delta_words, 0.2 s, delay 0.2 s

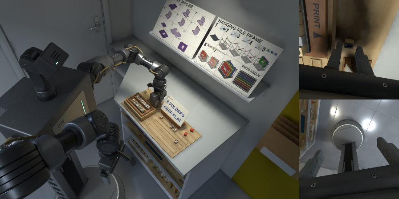R -110 789 372, 0 100 0, -33 0 -94, 110. L 92 1161 1033, -1 100 0, 83 1 56, 28. Camera 1223, 2 73 68, 100 -3 0

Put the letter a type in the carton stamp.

R left 1 L down 2 away 1 tipaway 0
